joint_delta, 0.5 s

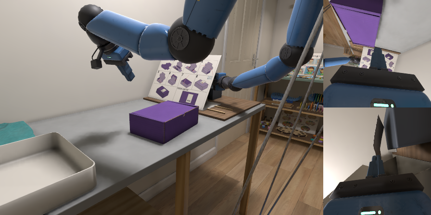R joints 29 0 68 -12 19 -79, 564 -462 136, 91 -42 -6, -5 2 -100, 0. L joints 7 18 90 -140 106 99, 550 139 216, 5 -61 -79, 100 8 0, 0. Torso joints 819. Base. Camera -21 600 311, 64 -71 -28, -74 -67 0

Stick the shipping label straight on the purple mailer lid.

R512467592403448597500 B500500500
